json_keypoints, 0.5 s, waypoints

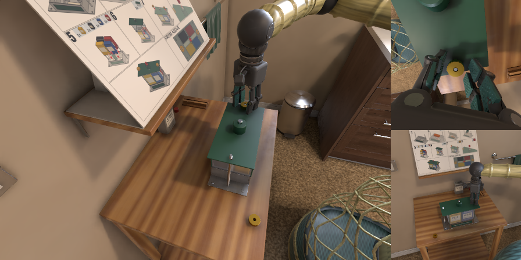R 672 47 172, -1 -1 -100, 93 -36 -1, 45. Camera 541 567 581, 38 -59 -71, -87 -49 -7
{"arm": {"points": [673.1, 47.7, 292.1, 641.5, 58.3, 172.3, 701.8, 35.2, 171.8]}}

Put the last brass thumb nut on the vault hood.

{"arm": {"points": [664.9, 51.2, 324.5, 633.2, 61.6, 204.8, 693.6, 38.6, 204.2]}}
